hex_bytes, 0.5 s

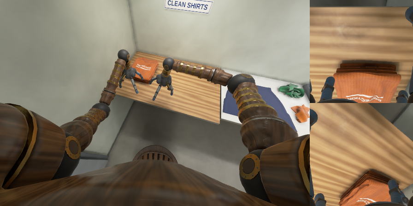R 56 750 581, -13 99 4, -87 -14 47, 195, tips 0 -110 179, 146 0 157, 0 110 179, -146 0 158. L -220 752 655, 0 100 0, -89 0 -46, 195, tips 0 109 179, 144 0 160, 0 -110 179, -146 0 158. Base. Head 5 60. Camera 1734, 0 87 50, 100 0 0

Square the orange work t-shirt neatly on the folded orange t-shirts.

done
